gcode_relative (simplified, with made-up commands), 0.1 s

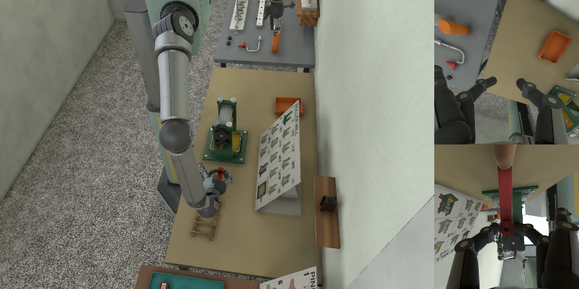R 224 -385 114, 3 92 -39, -100 4 1, 22, tips 0 -21 145, 23 88 141, 0 19 146, -23 86 142. L 391 365 325, 0 -1 -100, 32 -95 0, 34, tips 0 27 145, 23 -103 129, 0 -25 147, -23 -101 131. Base. Camera 388 -1138 1277, -13 61 -78, 99 16 -5

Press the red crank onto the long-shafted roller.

T1 G91 G1 X-0.1 Y0.2 Z7.9 A4.8 B0.0 C0.0 S7.2
T1 M100 (thumb) 0.0 1.6 -0.6
T1 M100 (index) 0.0 -1.3 0.6
T1 M100 (middle) 0.0 -2.6 -1.6
